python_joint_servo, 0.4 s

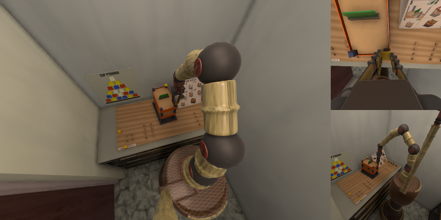R joints 7 11 30 99 1 40 -12, 550 -58 301, 0 1 -100, 7 -100 -1, 25. Torso joints 396. Base. Camera 45 173 1054, 51 -14 -85, -26 -96 0
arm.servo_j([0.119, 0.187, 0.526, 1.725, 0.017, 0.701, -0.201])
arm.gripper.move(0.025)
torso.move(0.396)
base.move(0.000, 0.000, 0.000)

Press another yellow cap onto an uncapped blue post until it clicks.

arm.servo_j([0.120, 0.197, 0.531, 1.720, 0.017, 0.690, -0.202])
arm.gripper.move(0.001)
